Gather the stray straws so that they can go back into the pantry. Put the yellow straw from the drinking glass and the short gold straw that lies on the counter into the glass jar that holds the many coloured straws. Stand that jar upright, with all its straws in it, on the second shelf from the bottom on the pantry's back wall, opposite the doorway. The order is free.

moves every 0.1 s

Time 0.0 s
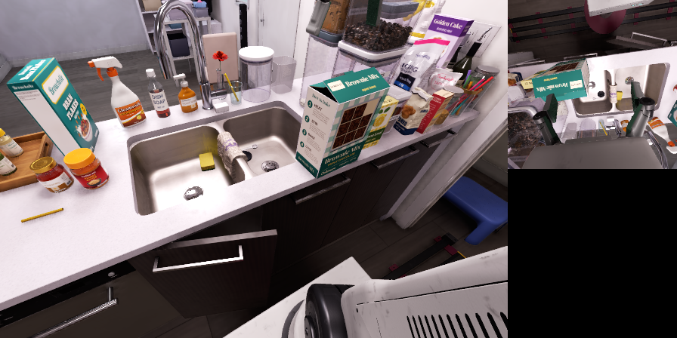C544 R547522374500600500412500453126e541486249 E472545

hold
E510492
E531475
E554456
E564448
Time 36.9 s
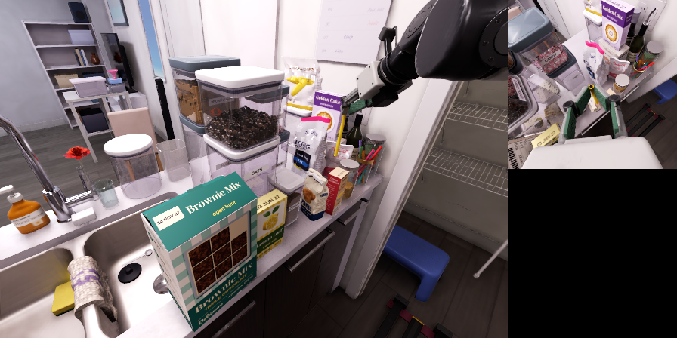C531 R568538396488567573599502514008e543493223 E488532

R571521570500492501500
R569519569501486502500
R567516566501481502500
R564514562501479502500
R561512560501478502500
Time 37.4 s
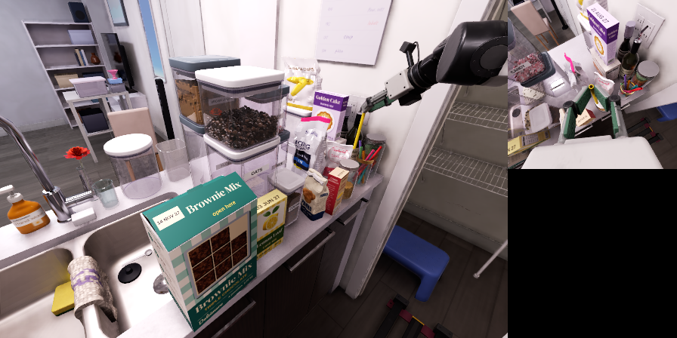C531 R594544422471566569593505535008e554489261 E488532

R558512557501478503500
R555511555501479503500
R553511552502480503500
R544510544501484502500
R534508533501487502500
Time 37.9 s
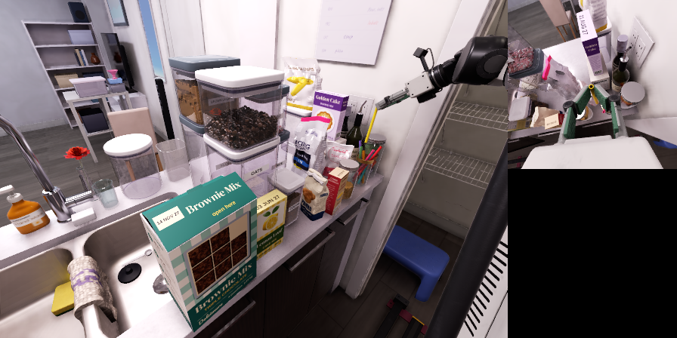C531 R615549443451564559580507559008e576500295 E488532

R521505521501492501500
R512502511
R506501505
hold
hold
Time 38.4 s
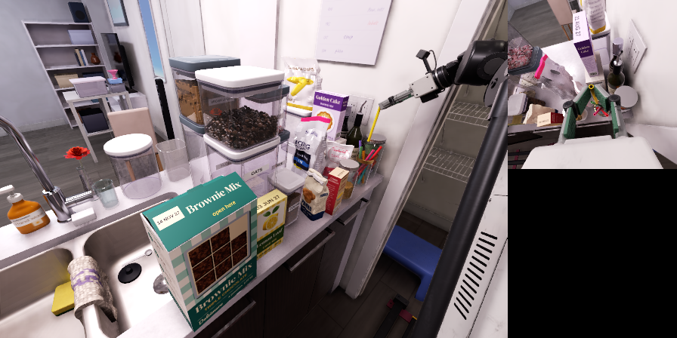C531 R619550447447563557577507563008e583506304 E488532

R500500500500500500500
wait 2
R499510499500499500500
R498520498
R497530498
R497533498500499500500
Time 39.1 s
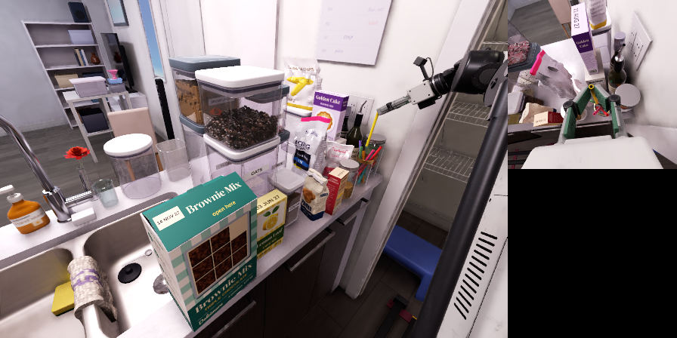C531 R618556447447563556576507564008e583506304 E488532

R497534498
R498533498
R498530498
R499526498
R499523499
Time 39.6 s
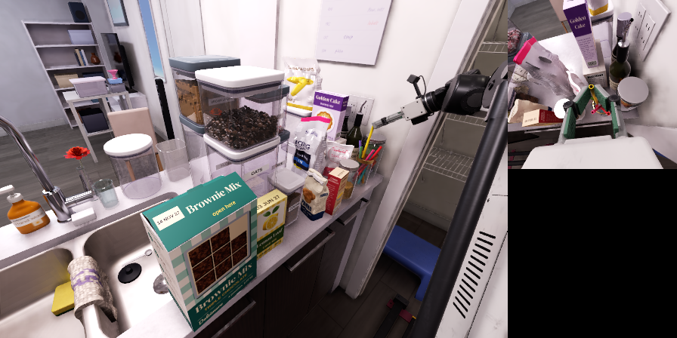C531 R617568446446563556576507565008e583507305 E488532

R499521499
R499520499
R499520499
R499519499
R499520499
